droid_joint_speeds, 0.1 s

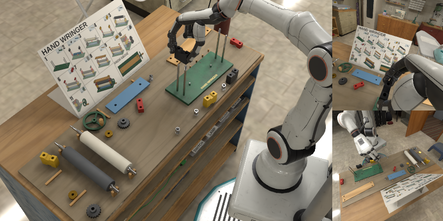R joints 48 -9 116 26 61 -56, 487 -228 240, 14 34 -93, 93 -37 1, 50, tips 22 28 177, 34 99 178, 9 99 178, -14 60 80, -31 59 72. Torso joints 410. Camera 212 754 1172, 20 -59 -78, -94 -33 1

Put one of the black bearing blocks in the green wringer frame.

[0.00, -0.03, 0.12, 0.10, -0.10, -0.04, 0.74, 0.000, 0.000, 0.000, 0.000, 0.000, 0.000, 0.000, 0.000, 0.000, 0.000, 0.000, 0.000, 0.000, 0.000, 0.000, 0.001]
